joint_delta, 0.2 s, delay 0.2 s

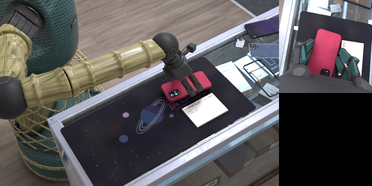R joints 135 58 51 112 -73 -59 9, 732 -279 996, 32 25 -91, 60 -80 -1, 78. Torso joints 511. Camera 865 -1273 2146, -19 61 -77, 97 24 -6

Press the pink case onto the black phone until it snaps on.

R457498525395555473339491 T501
